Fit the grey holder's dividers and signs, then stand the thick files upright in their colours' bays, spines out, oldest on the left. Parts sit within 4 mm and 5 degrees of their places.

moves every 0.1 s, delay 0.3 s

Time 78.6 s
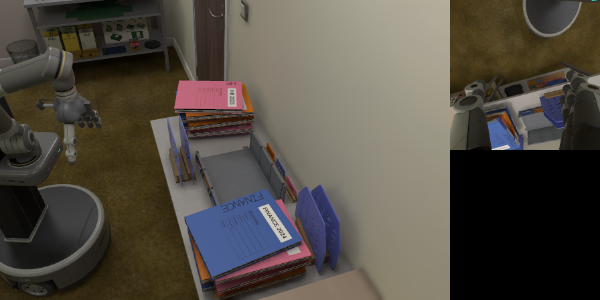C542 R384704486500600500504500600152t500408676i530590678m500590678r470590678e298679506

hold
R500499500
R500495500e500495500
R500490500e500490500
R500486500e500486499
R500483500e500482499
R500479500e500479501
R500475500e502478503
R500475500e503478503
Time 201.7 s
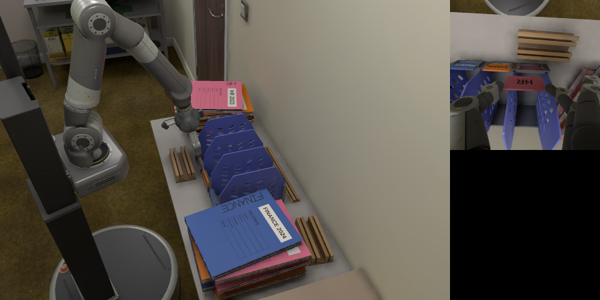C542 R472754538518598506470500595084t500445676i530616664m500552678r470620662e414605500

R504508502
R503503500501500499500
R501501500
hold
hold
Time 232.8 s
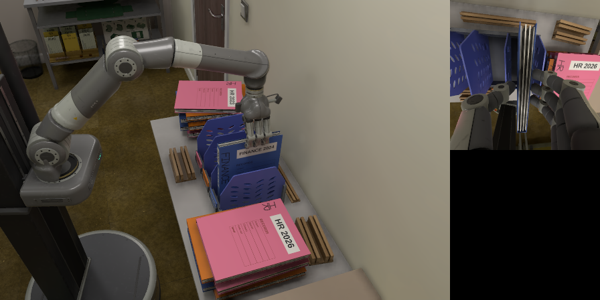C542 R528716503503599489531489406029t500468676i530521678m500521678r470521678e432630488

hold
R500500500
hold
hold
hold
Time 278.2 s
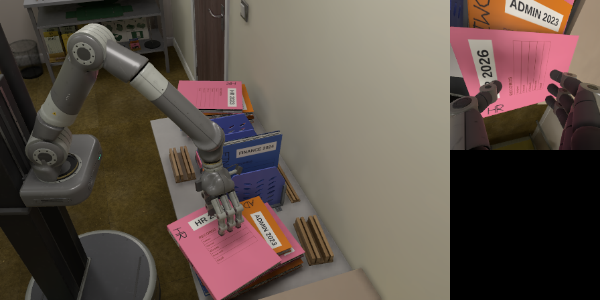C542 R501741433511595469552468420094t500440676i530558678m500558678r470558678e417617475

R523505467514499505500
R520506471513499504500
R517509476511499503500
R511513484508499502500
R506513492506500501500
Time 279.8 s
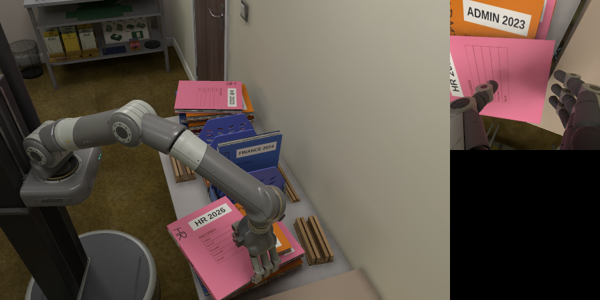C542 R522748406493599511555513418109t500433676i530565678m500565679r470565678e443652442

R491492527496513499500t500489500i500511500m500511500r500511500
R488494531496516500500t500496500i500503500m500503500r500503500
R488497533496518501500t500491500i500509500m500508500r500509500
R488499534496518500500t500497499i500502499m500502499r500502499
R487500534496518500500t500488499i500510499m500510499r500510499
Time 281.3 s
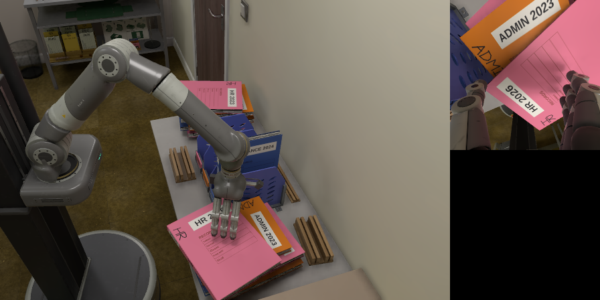C542 R506748447499600495480495402152t500409676i530590678m500590678r470590678e429626478

hold
R500508500
R500515500
R499517500
R499515500
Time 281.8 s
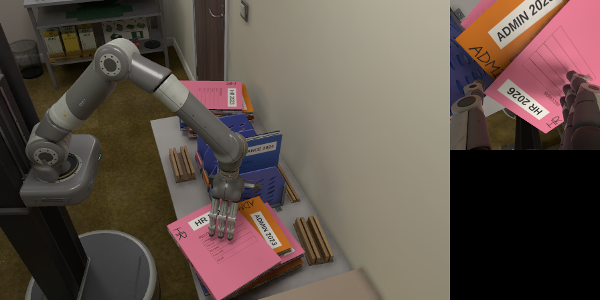C542 R506751448499600494476494403152t500407675i530590678m500590678r470591678e429627479

R496509500500496500500
R493507500501491500500
R490506499502486500500r500499501
R488506498503483500500
R486506498503479500500t500501501m500498501
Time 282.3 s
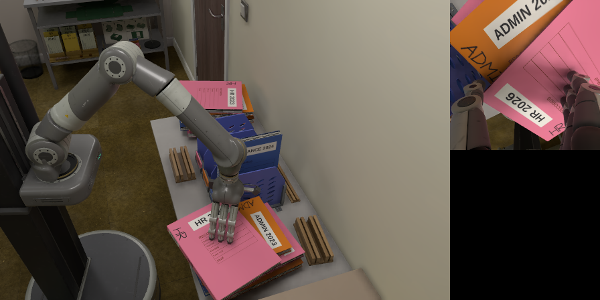C542 R506757449499600492478492403152t500407675i530592677m500592678r470591677e432629480

R486506498503477500500i500497502
R485506498503475501500t500501501i500496502m500497501
R485506496503475501500
R484506494503475501500i500495502m500496501r500498501
R484506492503473501500
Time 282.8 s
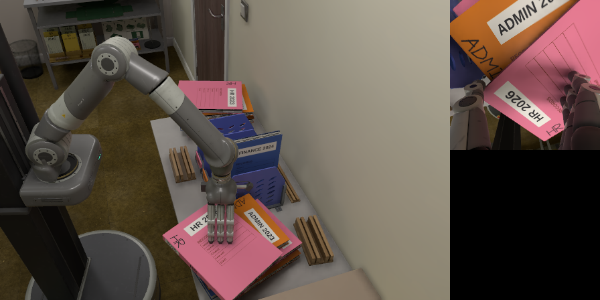C542 R500757448500600491502491400152t500407676i530593677m500592677r470591678e428625478

R486506490503472501500t500502501i500495502
R486506489503472501500i500494502m500496502
R486506488503472501500t500503501
R487506488502471502500t500504501
R488506488502471502500
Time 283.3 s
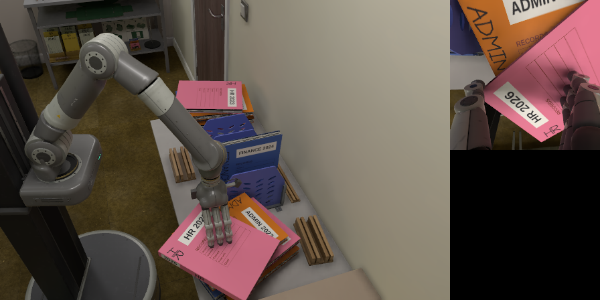C542 R493757444503600492533491406152t500406675i530592678m500591678r470591678e422620473

R488506487503472502500t500505502i500495502r500498500
R489505487503472502500t500505502
R491505487503471503500t500506502
R492505487502472503500t500506503
R494505486502472503500t500506503i500494502r500497501
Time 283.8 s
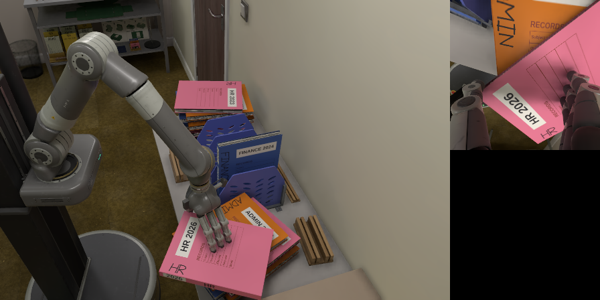C542 R486757438506600493562491422152t500405675i530591678m500591678r470591678e417617466

R496505485502472503500t500506503
R498505483502473503500t500507503
R499505486502476503500m500496502r500498502
R500505492501481503500t500508504
R502501502501491503500i500494503m500495502
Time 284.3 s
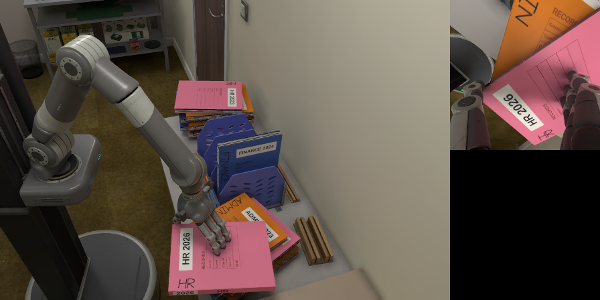C542 R482757431508600495585491449152t500405675i530591678m500591678r470590678e414616458

R504495509501499503500t500505503i500492502m500493501r500494501
R504484510502498502500t500502501i500494500m500494500r500494500
R500475506502494500500t500498499i500494499m500493499r500493499
R492473498503490495500i500492499m500491499r500491499
R485475491504488490500i500490499m500489499r500490499
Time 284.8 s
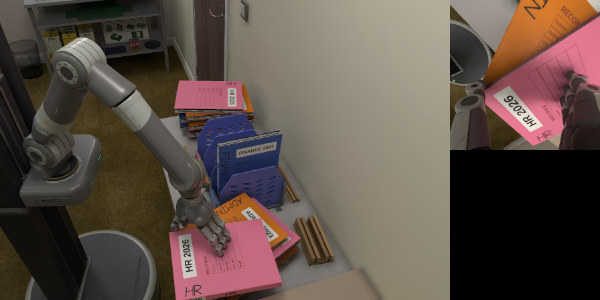C542 R483756429508600496591492459152t500410677i530587679m500588679r470588679e413616456

R481480486504487488500i500490499m500489499r500489499
R480485484504487488500i500489500m500488500r500489500
R481491483503488487500i500488500m500487500r500488500
R482495482502488487500t500502500i500499500m500499500r500499500
R484498483502489488500i500499500m500498500r500498500
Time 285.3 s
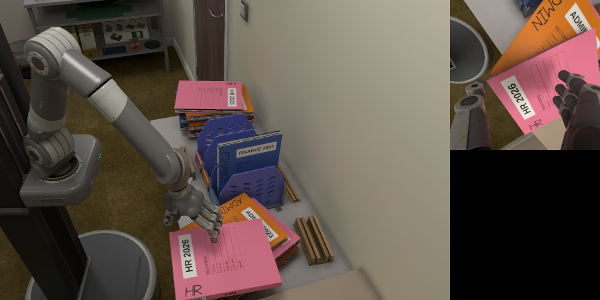C542 R478743427520598504595482474141t500408676i530572678m500572678r470573678e397609454

R486501483502489488500t500510499i500492500m500491500r500491500
R487505483501489487500t500510499i500488500m500488500r500488500
R487508483500489487500t500511499i500488500m500488500r500488500
R488511483500489486500t500515499i500488500m500488500r500488500
R490514484500489485500t500517500i500488500m500488500r500488500e483514458
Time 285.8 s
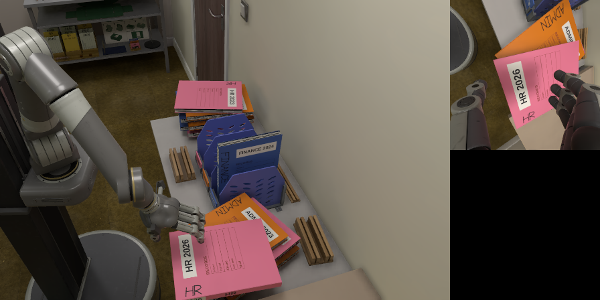C542 R469740418541590515591460494127t500412677i530563678m500561678r470563678e384606447

R490516484499490485500t500517500i500488500m500488500r500488500
R491517485499490485500t500516500i500488500m500490500r500488500
R493519488498491484500t500515500i500495500m500495500r500495500
R496521490498492484500t500513500i500495500m500496500r500495500
R500520494498493487500t500511500r500498500
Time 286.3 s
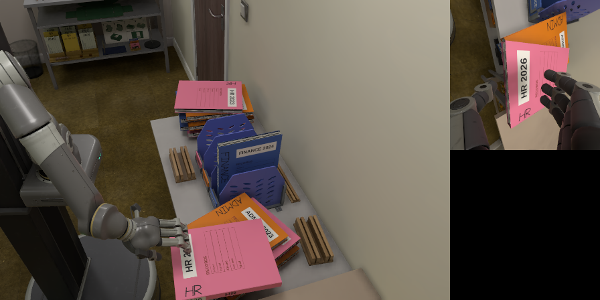C542 R463746409560577524577437511086t500433676i530544678m500542678r470544678e376613427

R505517499498495491500t500512500r500498500
R506511502499497495500t500512500
R503505501t500503500i500498500m500498500r500498500
Rt500507498i500495499m500496499r500495499
Rt500505500i500500499m500501500r500500499
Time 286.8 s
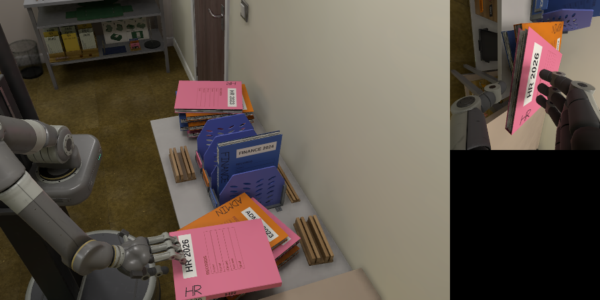C542 R463756405573560532555420523060t500452676i530536678m500536678r470536678e365630403

Rt500505500i500499500m500499500r500499500
Rt500509499i500497500m500497500r500497500
Rt500501500i500502500m500501500r500502500
R498501500500501499500i500503500r500503500
R495502500500502499500
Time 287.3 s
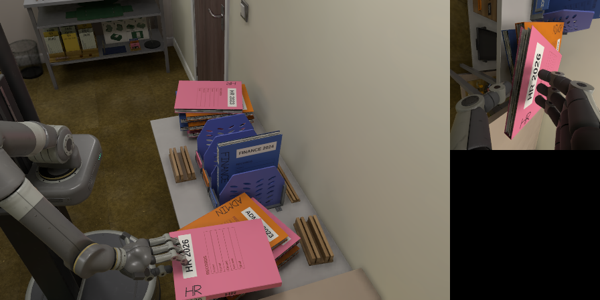C542 R464757405574559533554419524049t500461676i530534678m500534678r470534677e365632401

R495503501500505500500
R498506504500508500500
R500508506500509500500e478514489
R500507505500508500500e464523485
R503503503500505500500e467523486
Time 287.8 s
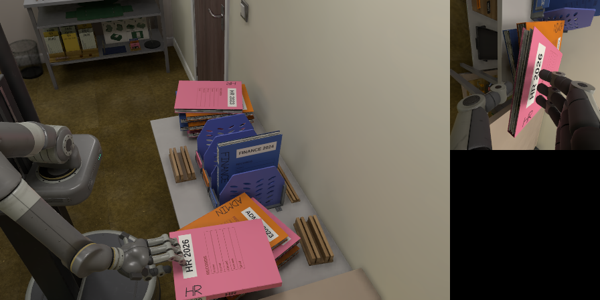C542 R462758405575559530554419522049t500463676i530535678m500535678r470536678e363633401

R508499503e484516491
R511499504e494511493
R510500503e496510494
R506500501e497507495
Re498503498
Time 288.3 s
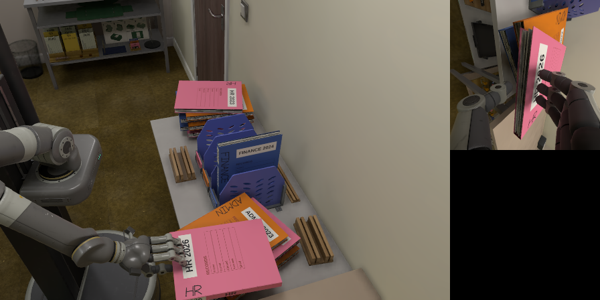C542 R464761407578559521557419516049t500463676i530535678m500535678r470536678e350642394

hold
Rt500501500
Rt500509500i500491500m500491500r500492500
Rt500511500i500489500m500489500r500489500
Rt500504500i500489500m500489500r500489500
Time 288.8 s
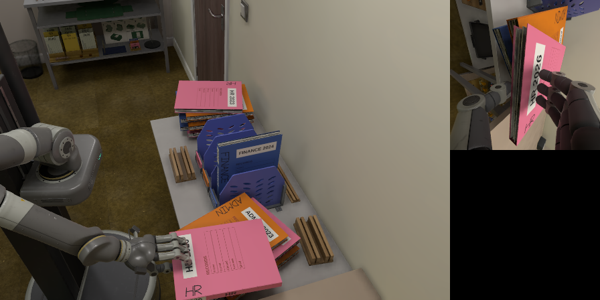C542 R467761408578559521557419515049t500463676i530535678m500535678r470536678e349645393

Rt500497500i500489500m500489500r500489500
Rt500505499i500501500m500500499r500501500
Rt500512497i500500499m500500499r500501499
Rt500518495i500499498m500498498r500500498
Ri500496498m500495498r500497498
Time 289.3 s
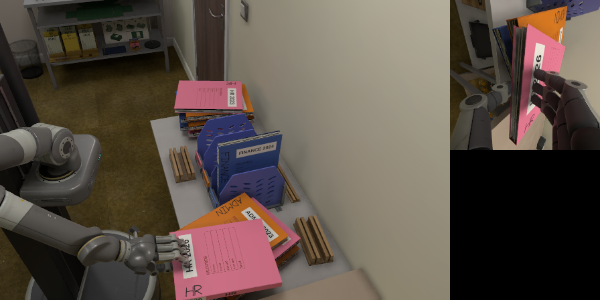C542 R467761408578558521556419515036t500465676i530524679m500524679r470524678e348645393

Ri500494498m500493498r500495499
hold
hold
R501485501499501503500
R502471501499501505500
R503465502499500506500
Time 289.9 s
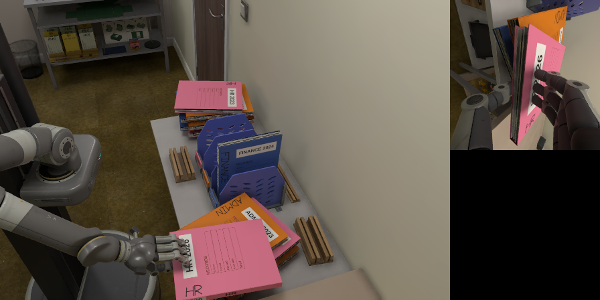C542 R467761408579558521556419515033t500469675i530526677m500526678r470526677e348646392

R503463502498500506500i500493498r500499499
R503462501498500506500t500512497r500498499
R504461502499500506500i500492498
R505460501498501507500m500496499
R506457501498501507500t500511497i500490498m500495499r500498500
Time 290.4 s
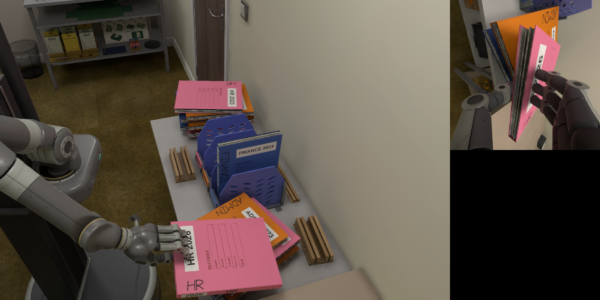C542 R468747408574564519562423515030t500471675i530527678m500524677r470523677e358624409

R510451502498500507500
R513448502498500509500t500512496i500490497r500498500
R516446502498501510500i500490497r500498500
R519446503498501509500t500512496m500496499
R522448504497501509500
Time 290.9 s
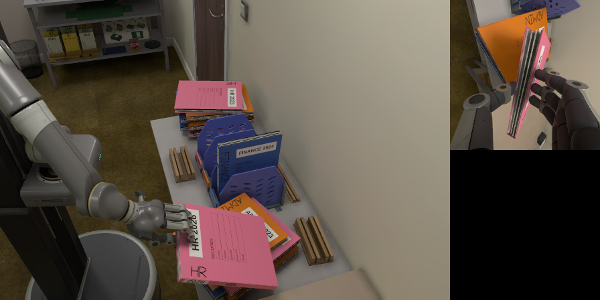C542 R472725409566573516572432516025t500473675i530526678m500521677r470520676e369606442

R525452504497501511500t500512497m500496499r500498500
R529458505497501513500m500495499r500497499
R528463506497501513500i500495499r500495499
R519463509498505512500t500512496m500494499r500493498
R509463515499509512500i500495499
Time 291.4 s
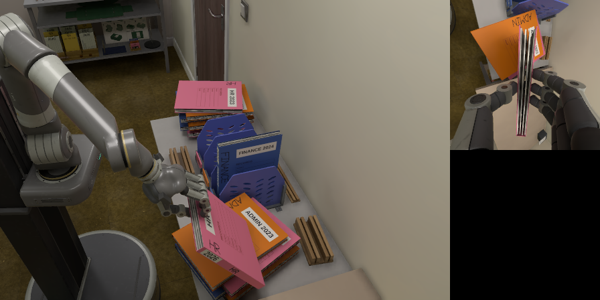C542 R484697412551586511584448517021t500476675i530520677m500520677r470520677e373602458

R501465528500512511500i500494498m500493498r500492497
R498471539501514509500i500492497m500492497
R496477547501515509500
R494480551501515509500
R493481551501515509500
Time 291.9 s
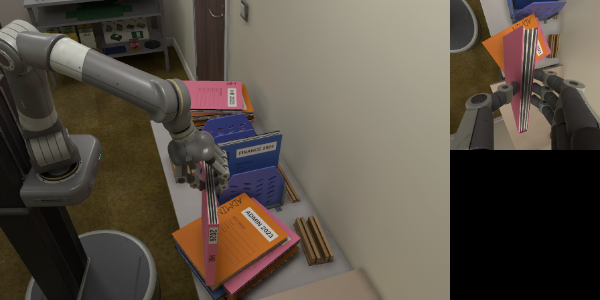C542 R492679419528596504596472506021t500477675i530522678m500521679r470521678e381604453

R490482550501515509500t500514495i500496499
R487483550501515508500
R486483550501515508500
R486483551500515507500
R486484551500516506500
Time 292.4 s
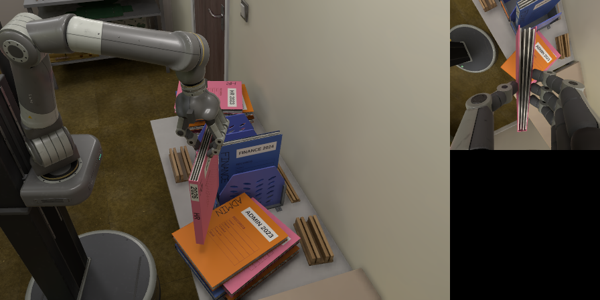C542 R488670447511599500597489477021t500475676i530519677m500519678r470520677e383603461

R487483551501516505500e504500503
R490483550501516504500
R494484550501517502500
R498485552502517500500
R502485552502516498500
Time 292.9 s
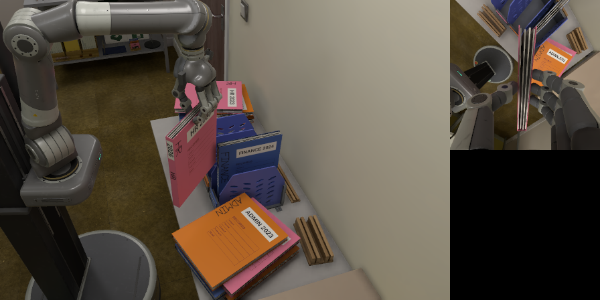C542 R481662475500600498586499449021t500475676i530519677m500519678r470519677e383603466

R505486551501516496500
R506489552501517495500t500514495i500495499r500492498
R506491552501518494500
R506494550500517494500
R505496546499516494500
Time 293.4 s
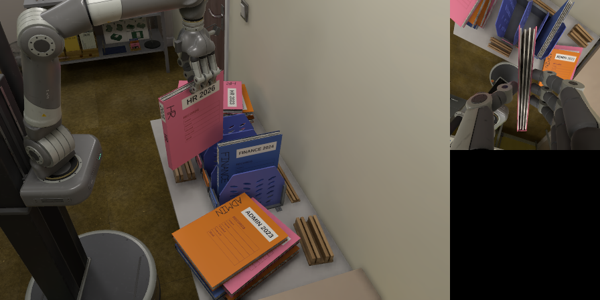C542 R481656504502600500565499424020t500475676i530519677m500519678r470519677e389604469

R504498539499513494500e516506510
R503498530499511494500
R502498520499508496500
R501498513500505497500
R500498507500503498500
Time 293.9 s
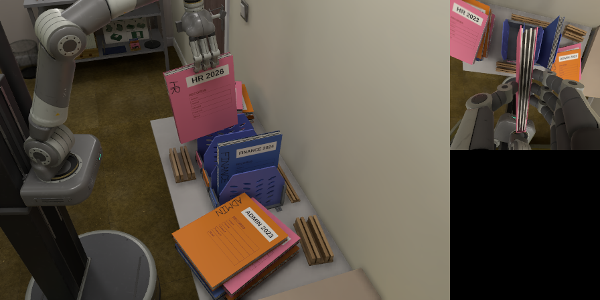C542 R484655531512599496538492408021t500475676i530520678m500519678r470519677e398607475

hold
hold
hold
hold
hold
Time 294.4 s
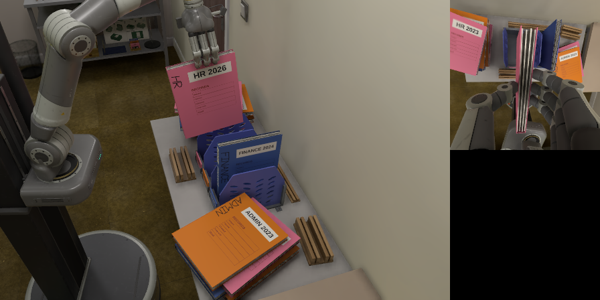C542 R485656538516599493529489405021t500475676i530520678m500519678r470519677e401608478

hold
R498495499
hold
hold
Rm500495499r500492497
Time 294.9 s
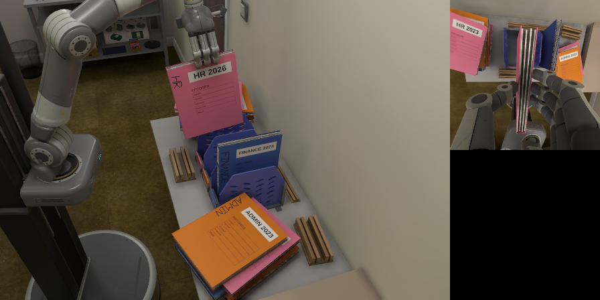C542 R485656537516599493529489405021t500475676i530520678m500519678r470519677e401608478

hold
R500497500t500517494i500492498m500493498r500491496
R504504501500499499500t500521492i500491497m500491497r500489495
R509513501500498499500t500521491i500490496
R515524503t500522491i500489496m500490497r500488495
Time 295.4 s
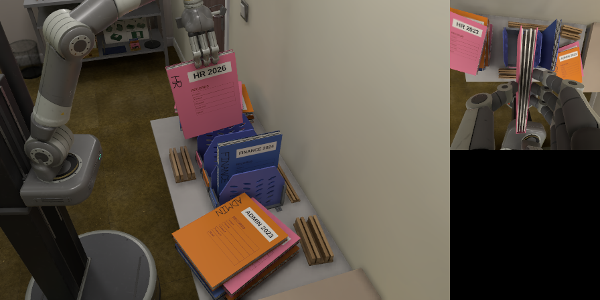C542 R485656537516599493529489405021t500475676i530520678m500519678r470518677e401608478

R520533504
R521539506
R521540506e524513498
R521539505
R523537504500500500500
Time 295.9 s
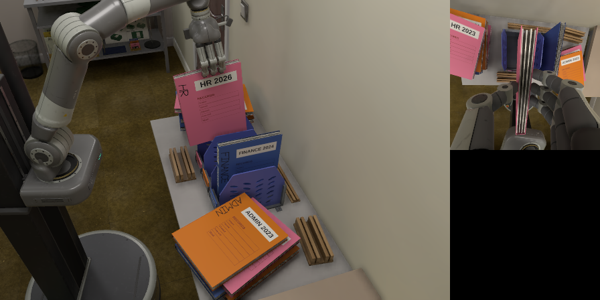C542 R492668539516598493531488406020t500476676i530519678m500519678r470518677e407611478

R525532505499500503500
R528526507499500505500
R529520507499500507500
R525517507498500507500
R515517505498500504500
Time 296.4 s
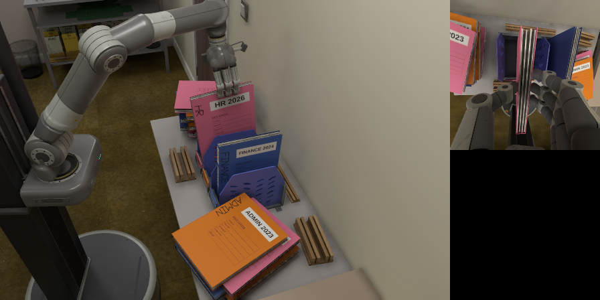C542 R505691542513599492531488406020t500476676i530519678m500519678r470518677e423621480

R506518503499500501500
R500517499
R498518499
R498518499499500500500e505504494
R498514499e505505496
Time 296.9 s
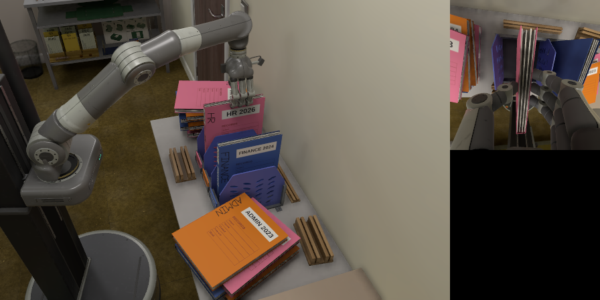C542 R516704545503599489532488406020t500476676i530519678m500519678r470518677e436636490

R499506499e501502498
R498499500
hold
hold
hold
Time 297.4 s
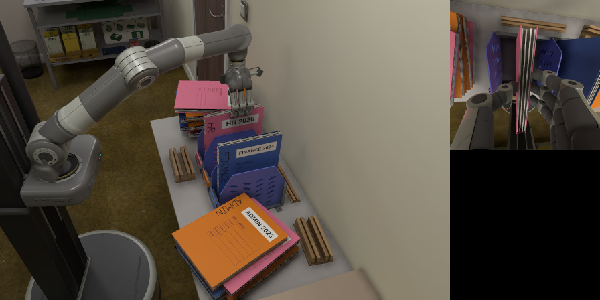C542 R515715545503599488532487406020t500476676i530519678m500519678r470518677e439638488

R499495499
hold
R499495499r500487495
hold
R499495499
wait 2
R499496499500500501500
R499498499499500501500
R499499499499500501500
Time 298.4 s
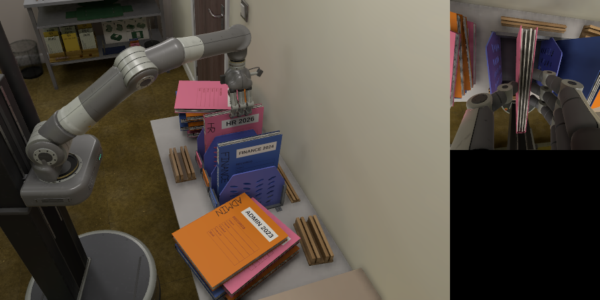C542 R515714545504599488532488406020t500476676i530519678m500519678r470518677e438638488

R499499500
R499498500
R498500500t500517494i500492497m500493497r500490496
R498500501t500506498i500497499m500497499r500497499
Rt500499500i500501500m500501500r500501500
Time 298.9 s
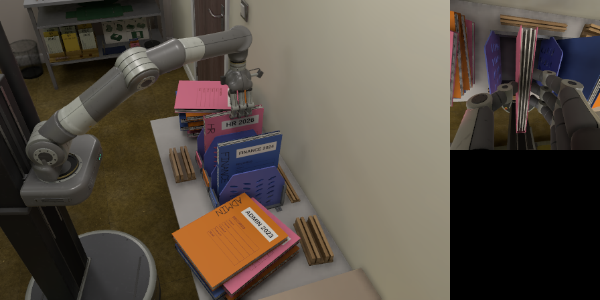C542 R515716544503599487532487406020t500476676i530519678m500519678r470518677e439639488

Rt500498500i500502500m500502500r500502500
Rt500497500i500503500m500503500r500503500
Rt500496500i500504500m500504500r500504500
Ri500505499m500505499r500505500
Rt500499499
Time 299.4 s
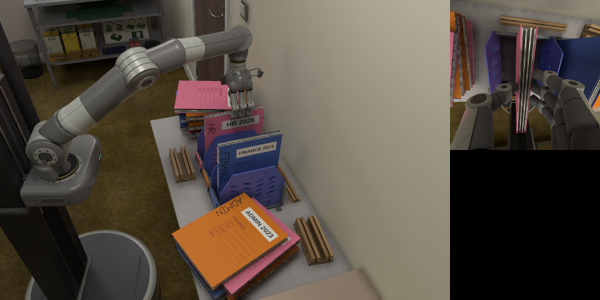C542 R515715545503599487532487406024t500474677i530521679m500521679r470521677e439639489

Ri500502500m500502500
hold
hold
R500498500r500500501
R500496500
R499497501
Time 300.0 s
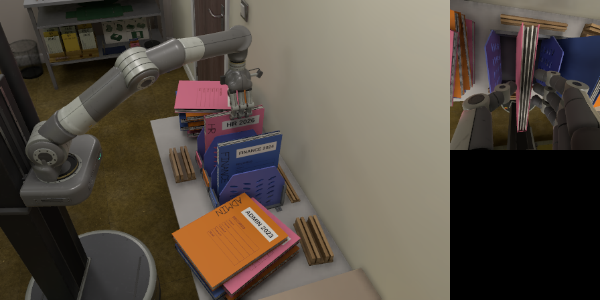C542 R515716545502599487532487406032t500471676i530527678m500526678r470526677e439639489

hold
R500500500
hold
hold
hold
R500500500
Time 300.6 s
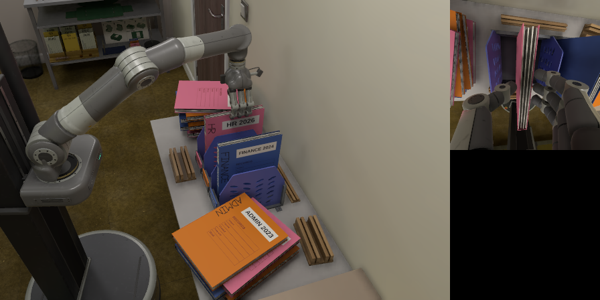C542 R515715545502599487532487406032t500471676i530527678m500526678r470526678e439639489

R501501501
hold
R500500500
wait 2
R500487500t500492500i500508500m500509500r500509500
R499474497499499500500t500496500i500504500m500504500r500505500
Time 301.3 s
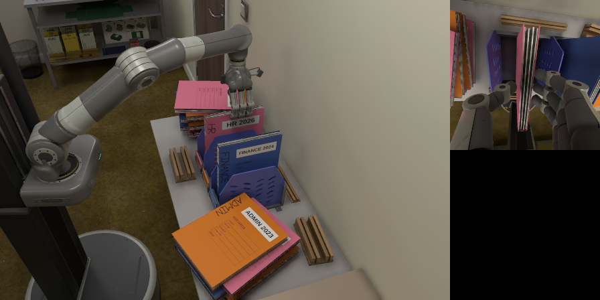C542 R515715545502599487532487406032t500471676i530527678m500526678r470526678e439639490

R494472482498494500500t500489500i500511500m500511500r500511500
R489479465497488501500t500497500i500503500m500503500r500503500
R487488454497487501500t500490500i500510500m500510500r500510500
R486496451498488501500t500497500i500503500m500503500r500503500e480476465
R485501452498488502500t500489500i500510500m500510500r500510500e480479465
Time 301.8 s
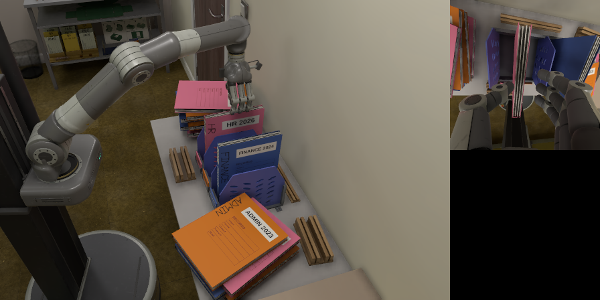C542 R513705540503599485538485409047t500464676i530535678m500534679r470535679e436635489

R485503451498489502500t500496500i500503500m500503500r500503500e478480469
R485506452499489502500t500489500i500510500m500510500r500510500e476482472
R485509452499489502500t500496500i500503500m500503500r500503500e475485474
R485512453500489502500t500489500i500510500m500510500r500510500e476487476
R485515453501489502500t500496500i500503500m500503500r500503500e477489477
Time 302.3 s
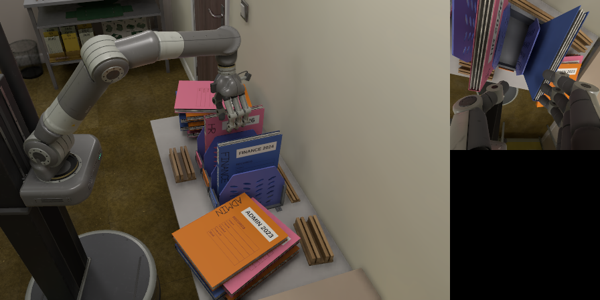C542 R506705513505598483559483421065t500455676i530543678m500543679r470543679e424621470

R486519455501489502500t500489500i500510499m500511499r500510499e479491479
R487522456501489502500t500496500i500504499m500504499r500504499e482494480
R487524457501489501500t500489500i500511500m500511500r500511500e484496480
R487526458502489501500t500496500i500504500m500503500r500504500
R487528459502489502500t500489500i500510500m500510500r500510500
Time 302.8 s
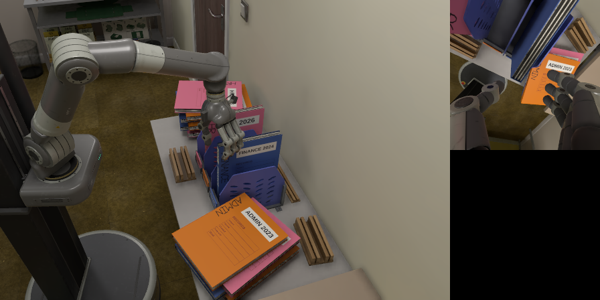C542 R498713487506599485576486436087t500444676i530554678m500554678r470554678e410614457

R488530460502489501500t500496500i500503500m500503500r500503500
R489531461503489501500t500489500i500510500m500511500r500510500
R488531461503489501500t500485500i500514500m500515500r500515500
R489533462502489501500t500477499i500518500m500518500r500518500e498511472
R490534464502489501500t500483501i500516501m500515501r500516501
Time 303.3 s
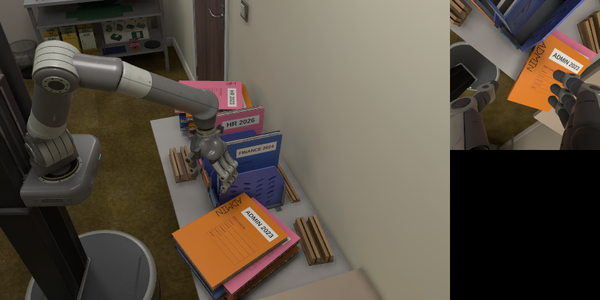C542 R491729464507599490588490454106t500434676i530564678m500563678r470564678e403613445

R491535465503489501500m500509500r500509500
R492536469502490500500i500507499m500508499r500508499
R495531479501492500500t500495499i500504499
R497523490501495500500
R499513496t500497499m500501500r500501500
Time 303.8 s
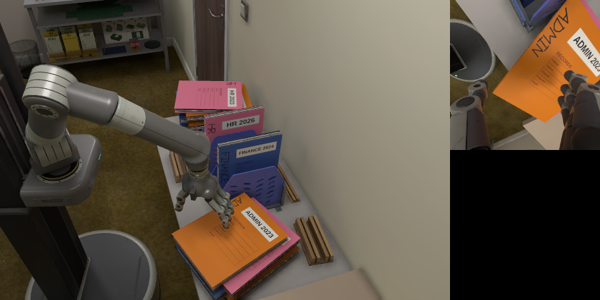C542 R485748443506600497596494474151t500411677i530587679m500586679r470586679e403620430

R499505499i500501500
R500501500500500500500
hold
hold
R500499500
